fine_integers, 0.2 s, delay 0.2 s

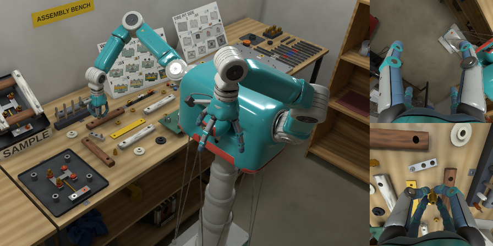R 262 -565 105, 0 -1 -100, -71 -71 1, 16, tips 0 -13 124, 16 0 124, 0 16 124, -13 0 123. L 434 236 576, 0 0 -100, 0 -100 0, 126, tips 0 73 123, 73 0 123, 0 -73 123, -73 0 123. Base. Camera 1109 690 1240, -60 -51 -62, -68 73 6
26174,-56467,10546,28968,-11985,-30,1555,0,-1331,12351,1568,0,12358,0,1564,12361,-1268,0,12274,43358,23650,57612,31398,7,78,12610,0,7272,12312,7280,0,12308,0,-7276,12310,-7277,0,12309,0,0,0

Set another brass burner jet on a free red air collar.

28447,-55475,10610,29687,-10062,-34,8,100,-431,11851,169,100,11658,200,148,11671,-772,100,12073,43302,23668,57628,31395,10,71,12610,0,7273,12311,7281,0,12308,0,-7279,12308,-7280,0,12308,-5,0,0
